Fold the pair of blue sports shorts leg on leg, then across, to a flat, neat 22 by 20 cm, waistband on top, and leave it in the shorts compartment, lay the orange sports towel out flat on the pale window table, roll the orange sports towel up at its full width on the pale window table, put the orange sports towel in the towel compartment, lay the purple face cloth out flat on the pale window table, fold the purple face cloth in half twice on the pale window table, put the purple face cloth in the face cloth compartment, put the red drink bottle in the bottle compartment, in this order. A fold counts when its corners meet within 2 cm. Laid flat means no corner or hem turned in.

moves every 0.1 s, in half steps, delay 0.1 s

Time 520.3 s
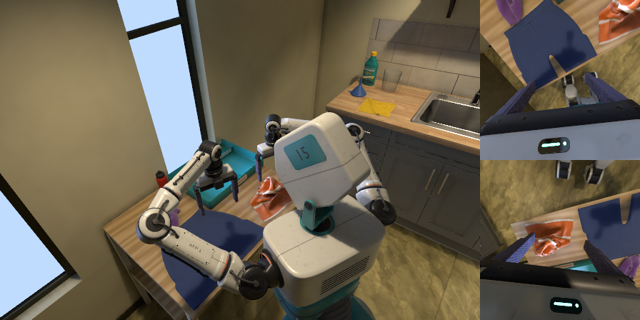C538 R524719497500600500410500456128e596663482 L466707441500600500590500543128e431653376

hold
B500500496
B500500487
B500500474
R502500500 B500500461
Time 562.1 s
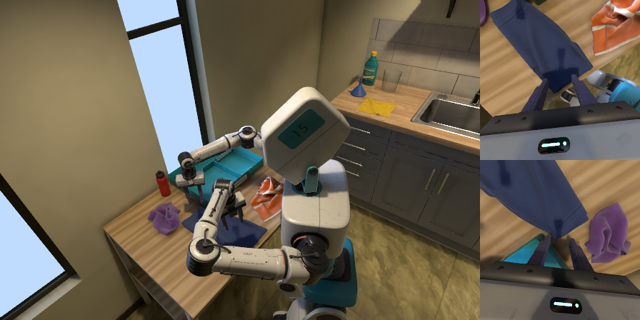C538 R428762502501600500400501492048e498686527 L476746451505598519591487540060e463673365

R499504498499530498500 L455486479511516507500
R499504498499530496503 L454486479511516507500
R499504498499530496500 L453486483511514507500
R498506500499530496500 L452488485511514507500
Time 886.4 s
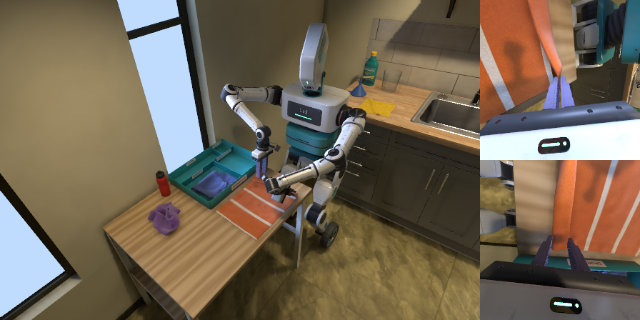C538 R513770555493599492434490426039e476672614 L553775522547571552547430554005e593706501

L493510494
L492510490
L492508490
L492508490
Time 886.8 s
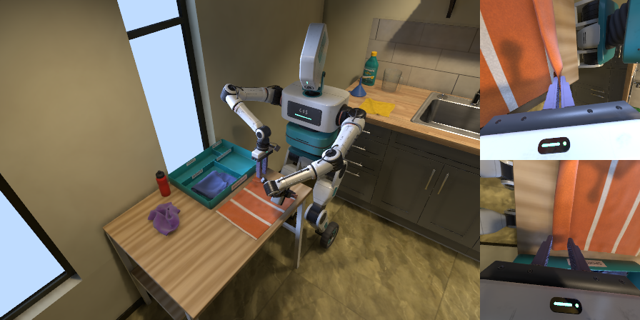C538 R513770555493599492434490426039e476672614 L552777521547571553547429553005e590708503

L490508490
L490508490498500501500
L492508492
L495506495498500501500
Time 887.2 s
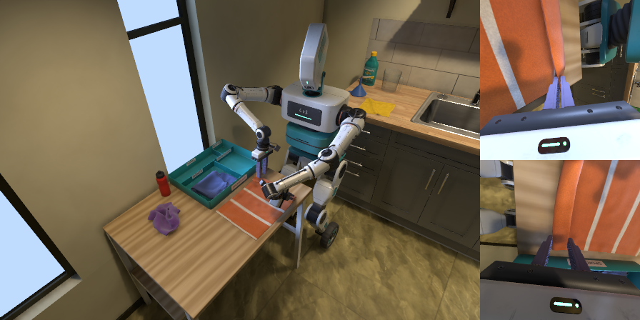C538 R513770555493599492434490426039e476672614 L550779518547571553547430553005e587709505

hold
hold
hold
L499496498500500500510
L499492498500500500519
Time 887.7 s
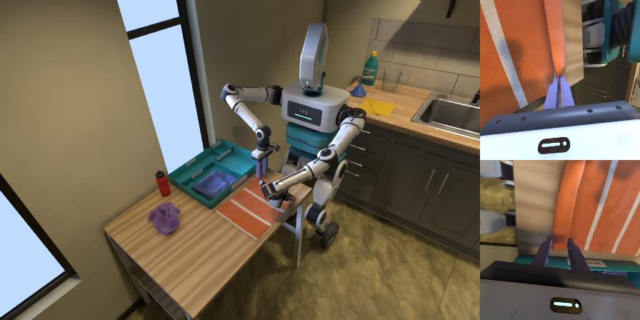C538 R513770555493599492434490426039e476672614 L549779518546572552547430554006e586709506

L499492498
L500494498
L500496500
hold
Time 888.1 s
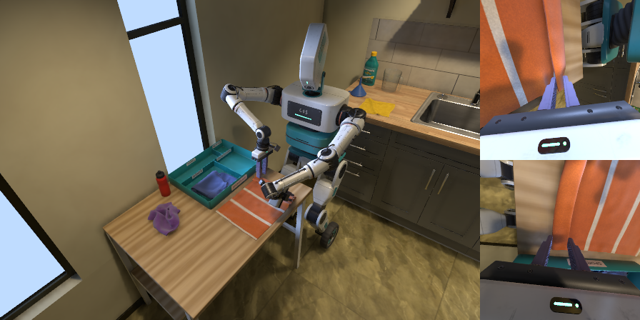C538 R513770555493599492434490426039e476672614 L549778517546572552547431554025e586709506

hold
R498500501 L492498490491500510504
R497500505498500501500 L486494482481500518508e532462468
R497500505497500503500 L487488487479500520500e536452467
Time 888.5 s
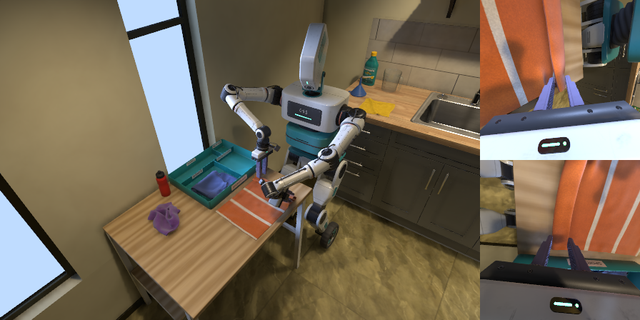C538 R513770555493599492434490426039e476672615 L548778517544575550549433556028e588707504

R497500505 L491484494479500520504e545458467
R499500506498500501500 L493480496477500519500e548462470
R499500506 L494476499479500520504e545460473
R499500504 L496478499479500520500
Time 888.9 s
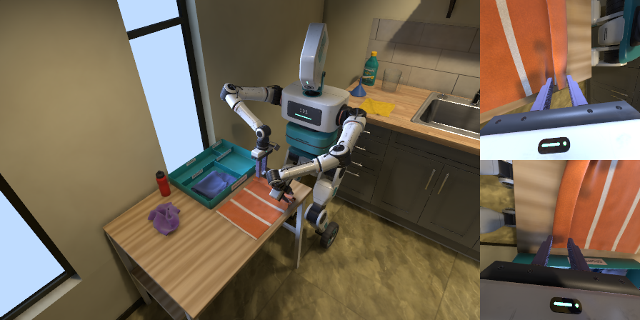C538 R512770556491599490434487426039e475671616 L546774514532588535558452566036e597697497

R499502504 L498484500479500520500
R499502506 L499492504479500518500
R499500506 L501498506479500518500
R499500504 L506500512479500520500
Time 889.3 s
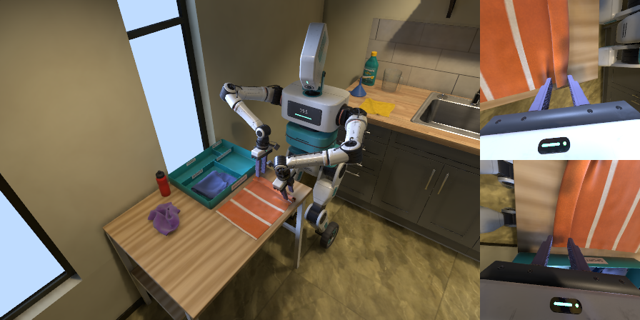C538 R512770557491599490434487426039e475671617 L546771515518596520564473572040e606690493

R499502504500500502500 L509500516479500520500
R499500504 L512500521479500518500e528478494
R499500504 L511500525479500518500e521476497
R499500506 L514500528479500520500e519480498
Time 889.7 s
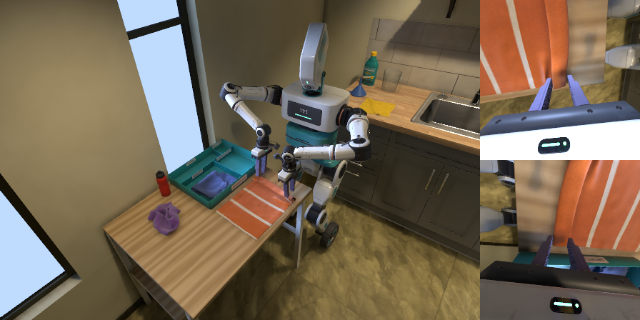C538 R512770558490599490434486426039e475671617 L547771518503600503566496575040e614686491

L516500528481500518500
L510498519490500510500
L503500507
R500502500 L500502500500500500500
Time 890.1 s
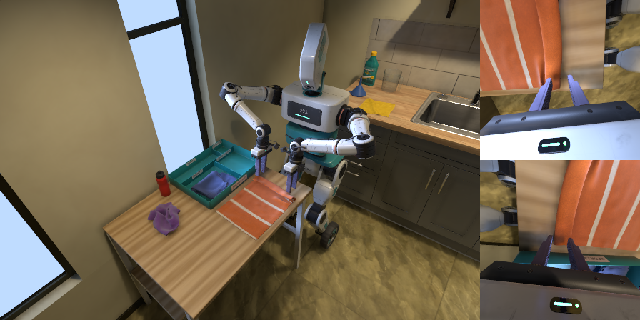C538 R511770559490599490434486426039e475671618 L550770523491599489566514574040e617682491

hold
hold
R503512503500500500496 L493510494500500498495
R505524505500498500495 L488522489500500498494
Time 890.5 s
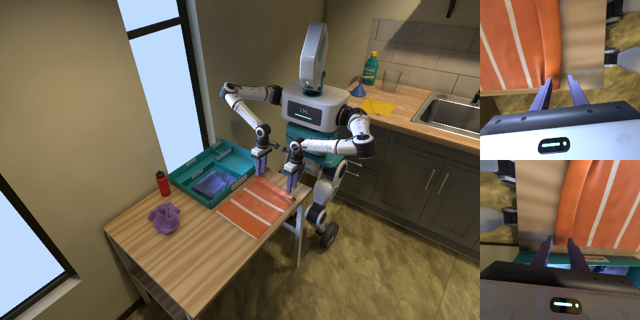C538 R511771559490599490434486426039e475671618 L550771523490599489566514574040e617682491

R503528503 L492530492
R502528500 L495530497
R502530500 L498530500
R500530500 L500530500
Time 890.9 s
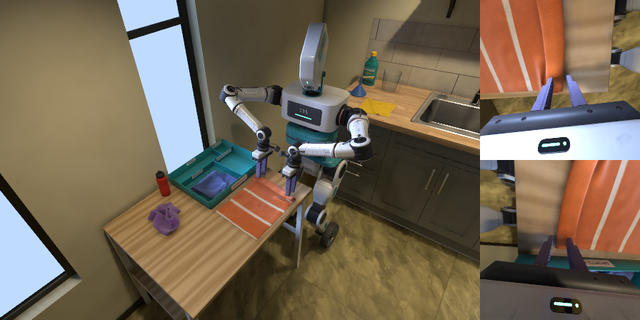C538 R512776560491599490435486425034e474674616 L548776522491599490566513574034e614686491

R500520500 L500518500
hold
R500500500 L500502500
hold
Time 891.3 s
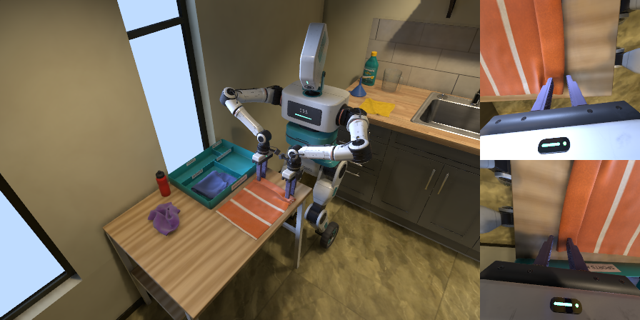C538 R512781560490599489435486426034e474677615 L548780522491599489566514574035e614688491

hold
hold
R500502500
L500504500
R500504500
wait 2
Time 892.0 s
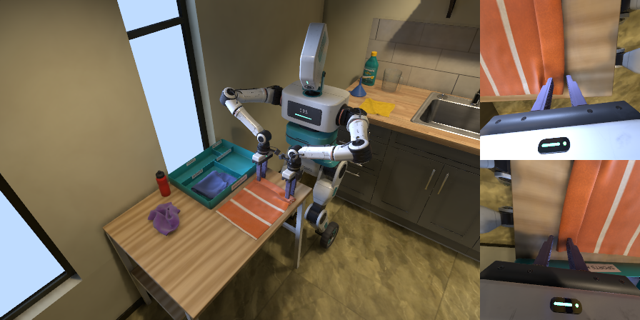C538 R512781560490599489435486426034e474677615 L548781522491599489566514574035e614688491

R500504500500500498495 L500504498502500500495
hold
hold
hold
